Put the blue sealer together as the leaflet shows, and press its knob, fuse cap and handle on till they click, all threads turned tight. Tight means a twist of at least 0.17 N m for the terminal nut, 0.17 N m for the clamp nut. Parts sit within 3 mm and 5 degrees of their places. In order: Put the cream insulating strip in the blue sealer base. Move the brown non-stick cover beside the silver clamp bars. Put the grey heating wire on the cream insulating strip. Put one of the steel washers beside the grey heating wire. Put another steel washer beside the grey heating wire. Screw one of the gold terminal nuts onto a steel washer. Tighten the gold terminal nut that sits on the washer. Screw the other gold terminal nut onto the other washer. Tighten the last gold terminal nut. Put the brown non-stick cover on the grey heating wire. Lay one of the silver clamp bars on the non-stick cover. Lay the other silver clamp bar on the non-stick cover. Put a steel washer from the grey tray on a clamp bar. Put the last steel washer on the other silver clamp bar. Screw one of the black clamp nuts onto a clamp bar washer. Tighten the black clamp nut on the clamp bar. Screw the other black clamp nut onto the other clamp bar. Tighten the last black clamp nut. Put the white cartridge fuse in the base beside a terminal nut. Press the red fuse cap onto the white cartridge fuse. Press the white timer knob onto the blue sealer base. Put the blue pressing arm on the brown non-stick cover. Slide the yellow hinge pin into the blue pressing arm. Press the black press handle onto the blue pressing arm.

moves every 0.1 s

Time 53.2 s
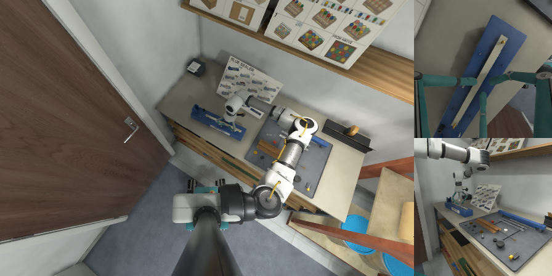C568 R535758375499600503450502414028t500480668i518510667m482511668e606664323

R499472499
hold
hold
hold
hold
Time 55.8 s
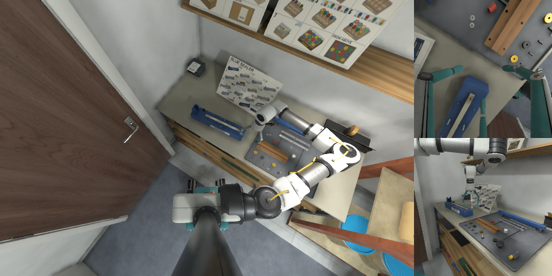C568 R576752354500600503448502415106t500440700i551529700m448530700e633658291

R551509468t500511500i490494500m510494500
R551511468t500511500i490494500m510494500
R550511468499501499500t500511500i490494500m510494500
R550511468t500512500i490494500m510494500
R550511469t500512500i489494500m510494500
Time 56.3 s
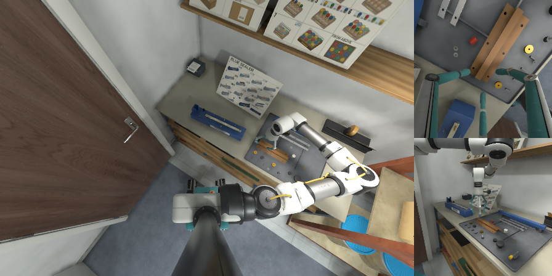C568 R598757341501600502446502416068t500460700i535520700m464520700e641657269

R548511470500501500500t500513500i489494500m511494500
R544512472t500512500i490494500m511494500
R532513479500501499500t500505499i495497499m505497499
R520514486t500509497i489494497m511494497
R509511493t500502500i499499500m502499500
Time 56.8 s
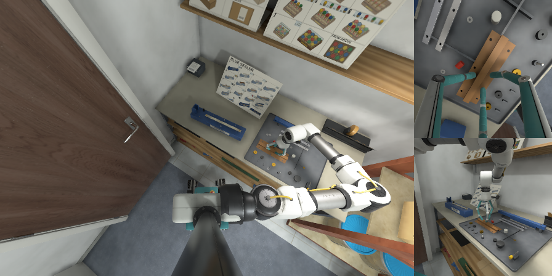C568 R613763332501600502446502416034t500476698i520511698m479512698e642656254

R503508497t500505499i495497499m505497499
Rt500497501i503502501m497502501
Rm498501501
R499499499i503502501
hold
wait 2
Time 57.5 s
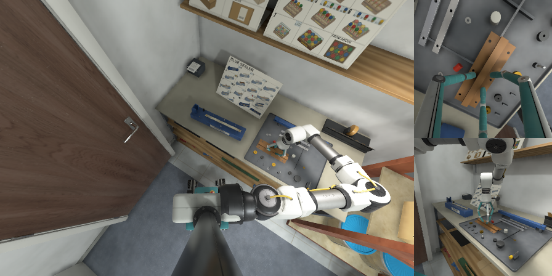C568 R614765331502600502446503416040t500474699i522513699m477513700e642656254

hold
R499507498500500501500
R500514498
R501516498
R500511499
R499505499500501500500
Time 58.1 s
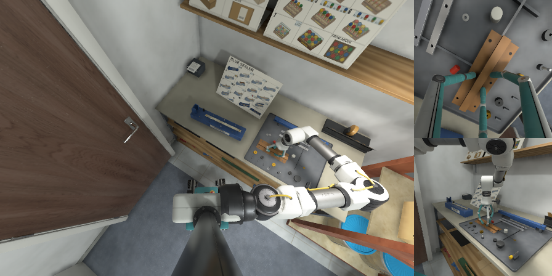C568 R615770331501600502445502416040t500474699i522513699m477513700e642656256

hold
hold
hold
Rt500502501i498499501m503498500
Rt500508500i493496500m505497499
Rt500505500i496498500m505497500
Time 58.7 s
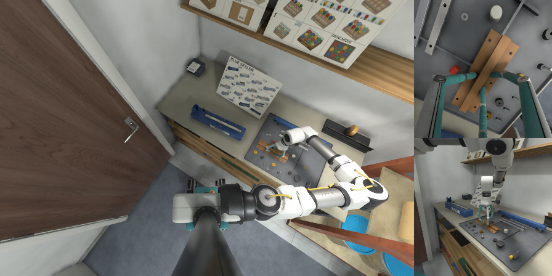C568 R615770331501600502445502417034t500476700i521512700m480512700e642656256

Rt500506500i495498500m504497500
Rt500501500i496498500m504498500
Rm500500499
Rt500503499i498498499m503498499
Rt500508498i494496498m507495498
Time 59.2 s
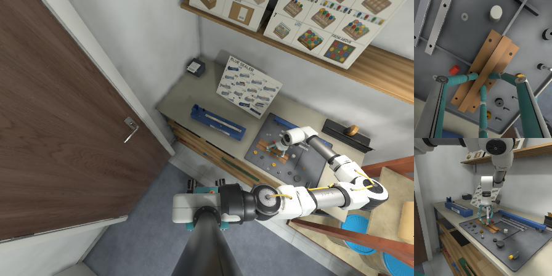C568 R615770331501600502445502417028t500479700i517511700m483510699e642657256

Rt500512497i488492496m513492496
Rt500512496i487491495m512492495
Rt500513496i490491496m510491496
R499496499i495492497m506491497
R499492499i493492497m508492497
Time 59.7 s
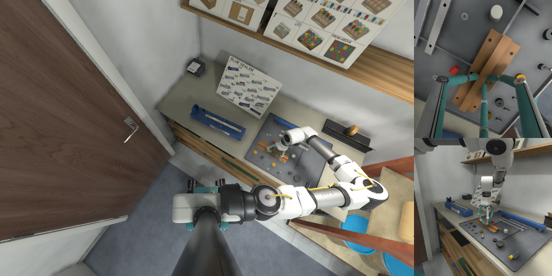C568 R614770331501600502445502417018t500481699i511509698m490509698e642656256

R499487499
R499483499
R499486499
hold
Rm505491497
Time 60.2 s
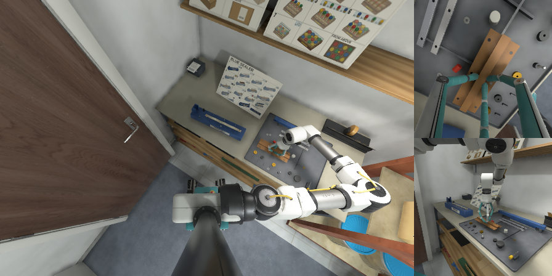C568 R615766331501600502445502417017t500481699i510509698m492510697e643656254

hold
hold
R511497506
R525496514501500500500
R543495524
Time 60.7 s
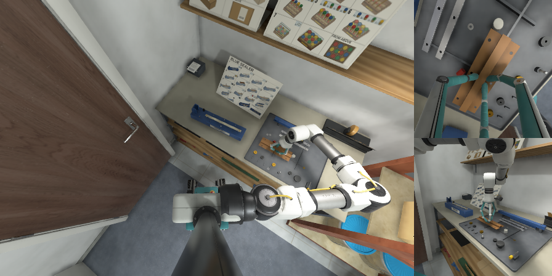C568 R620765334501600502445502417017t500481699i510509697m492510697e643656254

R555494531502501500500
R562493535
R563493536502501500500
R560497534502501500500m505490497
R552502530e496507529
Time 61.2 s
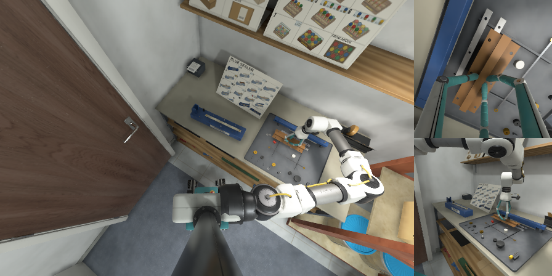C568 R646764349499600504444503417017t500481699i510509697m492509697e642657262

R536510520502501499500e496505525
R519514511
R506513503
R500509499
Ri495491497m505490497
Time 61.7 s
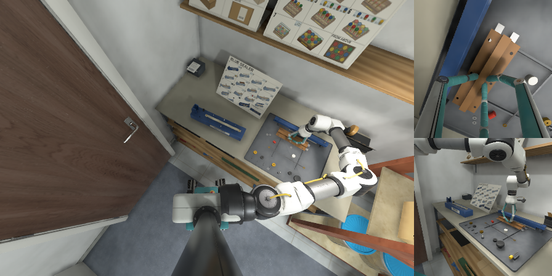C568 R653769353500600505443504418017t500481699i510509697m492509697e640659268

hold
hold
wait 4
Rm504489497
hold
hold
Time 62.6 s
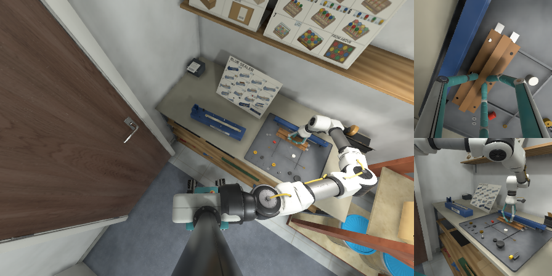C568 R653769353500600505443504418017t500481699i510509697m491509697e640659268

Rt500507498i498495499m502495499
Rt500501500i500500501m500501500
Rt500499500i501501500m499501500
Rt500499500i501501500m499501500
Rt500498500i502500500m498500500
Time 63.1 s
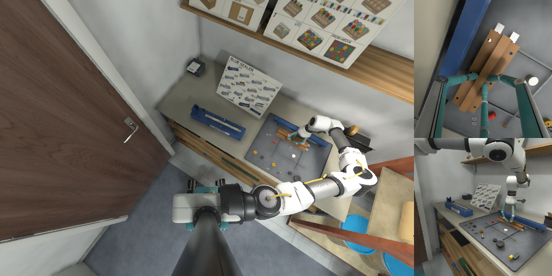C568 R653769353500600505443504418021t500479700i511511698m490511698e640659268

Rt500498500i503501500m497501500
Rt500493500i509503501m490503501
Rt500495500i510503501m489503501
Ri508502501m491502501
Ri506501501m495501501
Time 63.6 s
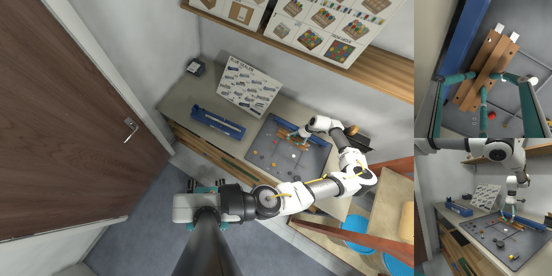C568 R653769353500600505443504418038t500472700i520513699m479513699e640659268

R499495498i505501501
R498489498i505501501
R498478498
R498466498i499500500
R498466499
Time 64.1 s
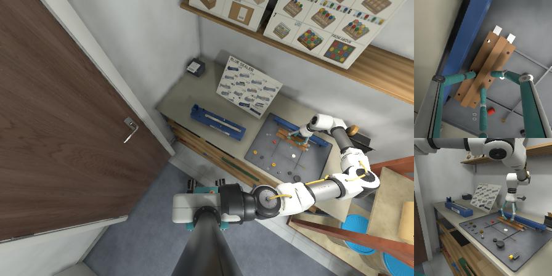C568 R653764353500600505443505418042t500472700i525514700m477514699e641658266

R499477498
hold
hold
hold
R498498499
Ri501500500m499500500
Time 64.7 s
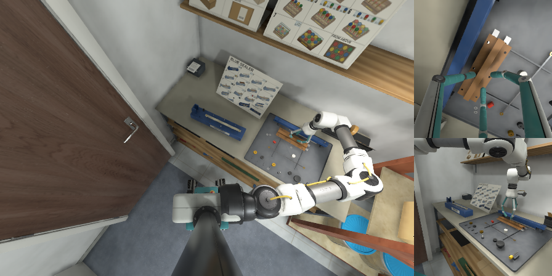C568 R653758352500600505443504418042t500472700i524514700m477514699e641657264

Rt500490503i509505503m491505503
Rt500468505i528516505m472516505
Rt500452502i546527502m453527502
Rt500452498i547527497m452527497
Rt500464495i531518495m468518495
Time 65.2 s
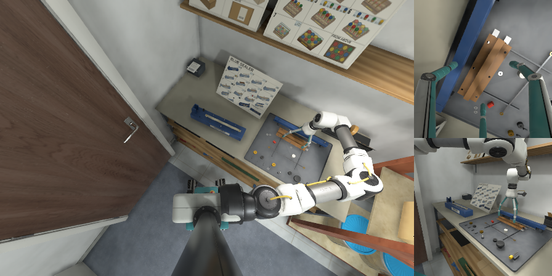C568 R653758353500600505443504418146t500422703i570540703m430540703e641657264

hold
hold
hold
R496500495t500503500i498499500m502499500
R494500490t500508500i493496500m507496500
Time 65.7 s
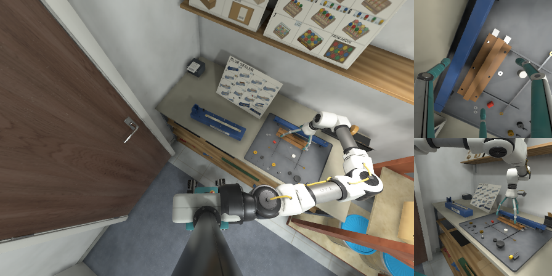C568 R652758352500600505443504418175t500406700i581547700m418547700e641657264

R493501486t500512500i491495500m510494500
R493501485499500500500t500511499i491495499m509495499
R493501485t500511499i491495499m509495499
R492501486t500512500i491495500m509495500
R492501486t500513500i490494500m510494500
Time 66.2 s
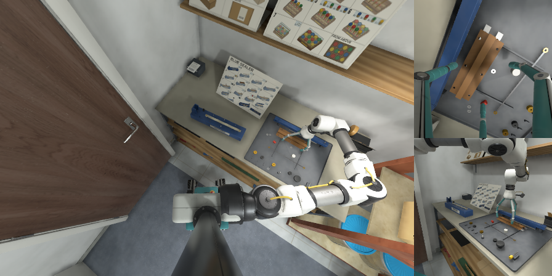C568 R650759347500600504443504418141t500424699i567539699m433539699e642656259

R492501485t500513500i490494500m511494500
R492501486t500513500i490494500m510494500
R493501486499500500500t500513500i490494500m510494500
R493501486t500513500i490494500m511494500
R492501485t500513500i490494500m510494500
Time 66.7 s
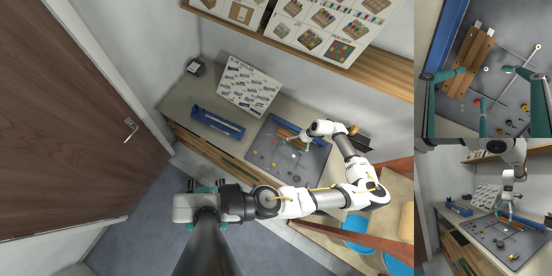C568 R647761341500600504443503418101t500446699i551529700m450529699e642656255

R492501485t500512498i490494500m511494500
R492501485499500501500t500512487i490494500m510494499
R492501486t500512478i490494492m510494490
R492501486t500512473i489494482m510494479
R493501486499500500500t500511482i490494471m511494471
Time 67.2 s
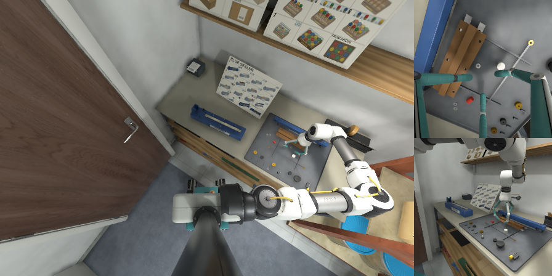C568 R644762335500600503443502418053t500470672i530517686m470517683e642655250

R493501485t500510491i491495477m509495479
R492501485t500509498i492495487m508495490
R492501485t500511500i492495497m508496498
R493501486t500505500i491495499m510494499
R493501486499500500500t500505500i495498500m505497500
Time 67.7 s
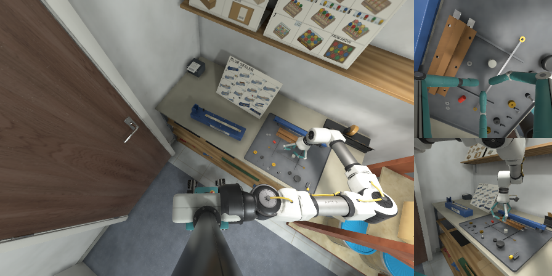C568 R641763329500600502443502418022t500484667i516509667m485509667e642654246

R492502486t500502500i495498500m504497500
R492503486t500501499i499499499m501500499
R493504486t500503498i495497498m505497498
R493505487t500501500i500499500m501500500e500502494
R494507488499500500500t500502499i497499499m502499499e501502495
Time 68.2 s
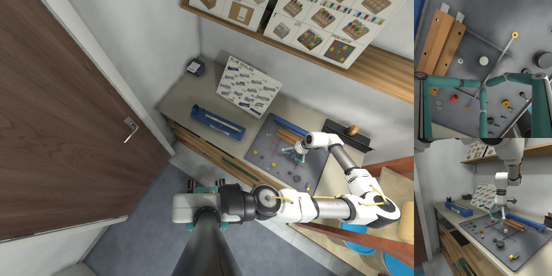C568 R639765323500600501443501418014t500487667i513507667m489507666e642653242

R494508490t500498501i500500501m499501501e501503498
R495509490t500499501
R495510492
R496511493
R496510494
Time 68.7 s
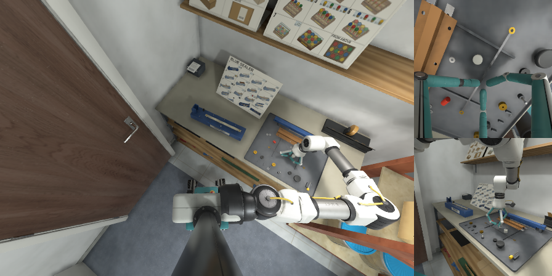C568 R637770320500600500443500418015t500486667i512507667m488507667e642654242

R497510496
R498509497
R499507498
R499505499
hold
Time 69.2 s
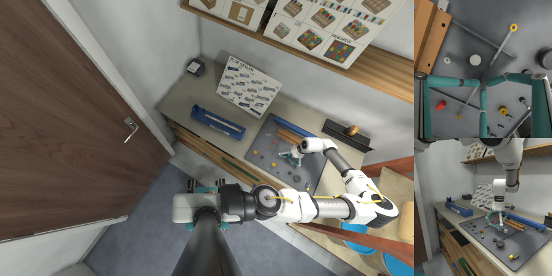C568 R637774319500600500443500418015t500486667i512507667m488507667e642654243

hold
R498499499
hold
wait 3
R499505500
R500511500
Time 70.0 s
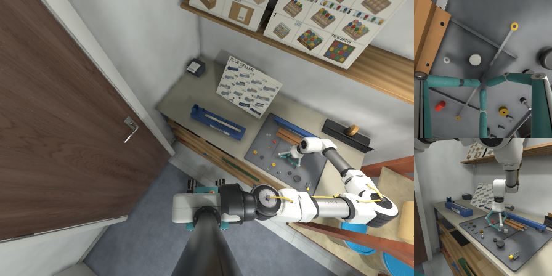C568 R637775319500600500443500418015t500486667i512507667m488507667e642654244

R500514500
R500511500
R499507500
hold
R498501499
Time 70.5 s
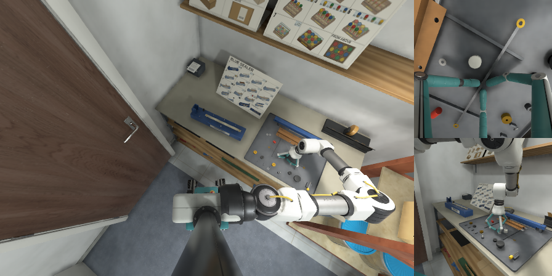C568 R637780320500600500443500418015t500486667i512507667m488507667e642655246

hold
Rt500503500i498499500m502499500
Rt500505500i496498500m504498500
Rt500505500i496498500
Rt500505500i496498500m504497500
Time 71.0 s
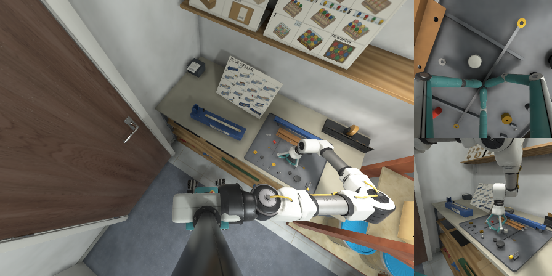C568 R637780320500600500443500418007t500491668i509506667m492506667e642655247

Rt500499500i496497500m504497500
Rt500499499i496497500
Ri496497500m504497500
Rt500501499i500499500m500499500
Rt500504498i497498498m503498498
Rt500505498i496497497m504497497
hold
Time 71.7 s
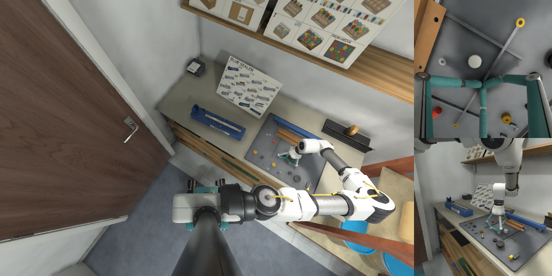C568 R637780320500600500443500418002t500491666i506503667m495503667e643655247

R499495499
R499491499t500503499i495497497m505497497
R499482499i494497497m506497497
R499476499t500504498i493497496m507497496
R499479499t500505498i492497496m508496496
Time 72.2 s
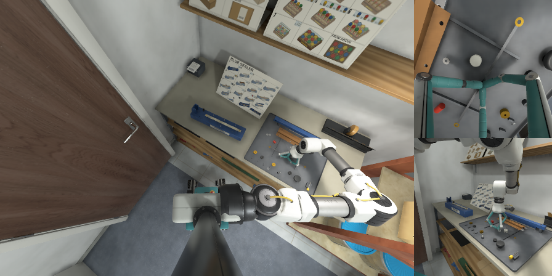C568 R637775320500600500443500418000t500493666i505502667m495502667e642654244

R499488499499500500500
hold
Rt500505497
Ri492496495
hold
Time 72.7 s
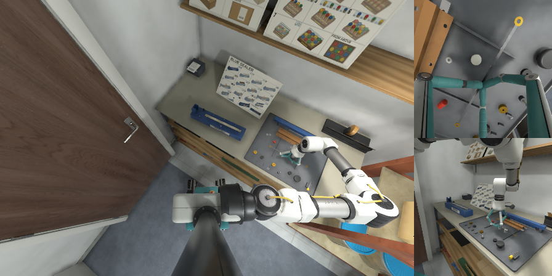C568 R637772319500600499443499418000t500493666i505502667m495503667e642654243

R492496503
R480492509
R464486518
R449481526500499500500
R440478531500498500500
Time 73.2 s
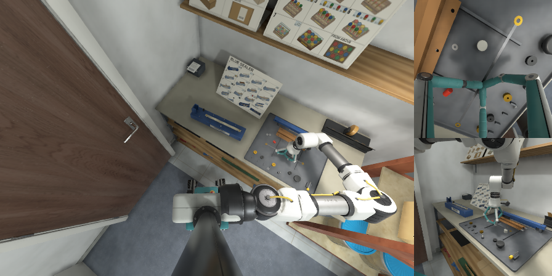C568 R629770324500600500443500418000t500493666i505502667m495503667e642654248

R435477534
R434476535
R434476534500499500500
R434477534e491505553
R433479534500498501500e487501557
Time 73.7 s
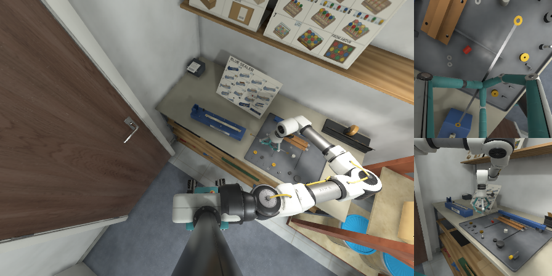C568 R599759340500600500445500417000t500493666i505502667m495502667e641658267

R433481535e483502559
R433484535500498501500e479502560
R432488535
R432492535
R431495536501499500500
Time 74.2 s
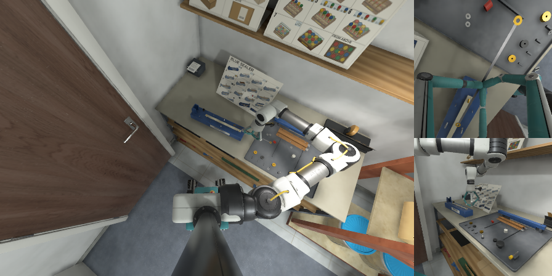C568 R571753356499600499447499415000t500493666i505502667m495502667e631658294

R431497536501498501500
R431499535
R431501535e452505553
R433504534501499500500
R438508532501498500500
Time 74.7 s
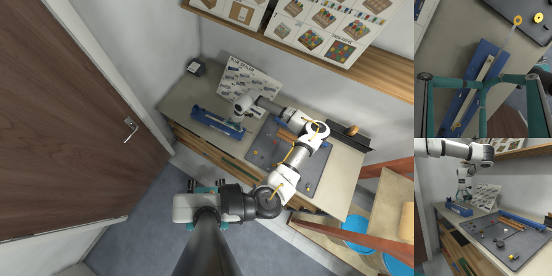C568 R545754370499600499448499414000t500493666i505502667m495502667e611661319

R449512526
R463514518
R478513510
R490509504
R497505501
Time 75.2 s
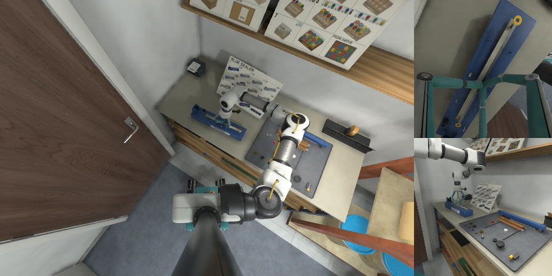C569 R528759379499600499450499414000t500493666i505502667m495502667e599665329

hold
hold
hold
R499499499
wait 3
R498501499499501501500
R498503499498501501500
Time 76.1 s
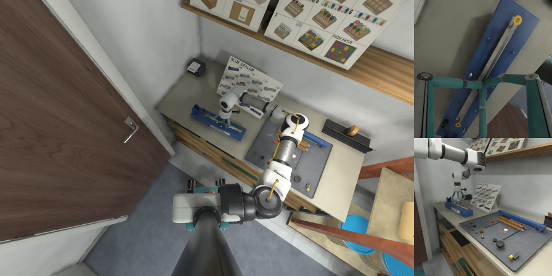C568 R528760380498600500450499414000t500493666i505502667m495502667e598666329

R498504499498501501500
R499504499
R499505499
R499505499
R499505499
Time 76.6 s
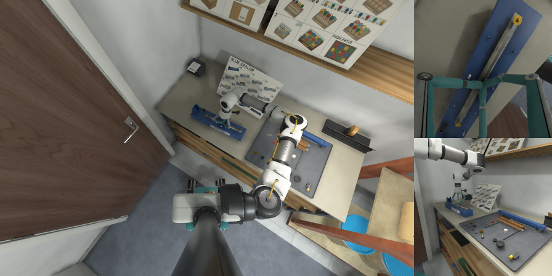C568 R527763379497600498449497414000t500493666i505502667m495502667e598667329

R499504499
hold
hold
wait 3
Rt500504498i493497496m507497496
Rt500500499i498500498m502500498
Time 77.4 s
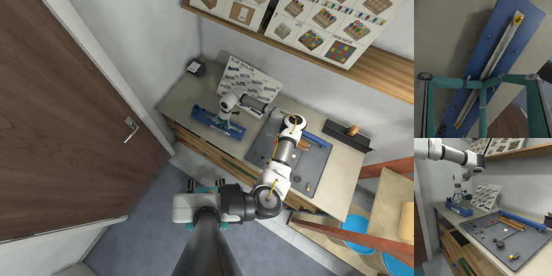C568 R527764379497600498449497414000t500493666i505502667m495502667e597668329

Rt500495501i504504500m496503500
Rt500494501i506505500m494504500
Rt500494502
hold
R500493499
